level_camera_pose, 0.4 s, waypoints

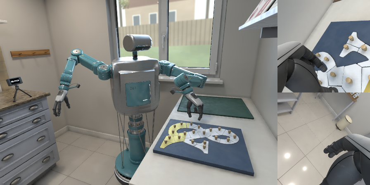R -524 405 1017, -1 100 5, -23 5 -97, 96, tips 15 -12 123, 21 106 124, 4 106 125. L 301 408 849, 0 100 0, -67 0 74, 24, tips 15 -20 124, 15 -75 125, 6 -43 71. Base. Camera 527, -1 28 96, 100 4 0
R369601504499600505477505403096t500500500i500500500m500500500 L575602462500600500433500574024t500500500i500500500m500500500 B500500500

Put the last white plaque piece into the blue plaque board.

R369601504499600504477504403096 L583595480500600500433500574033t500506500i500494500m500499503
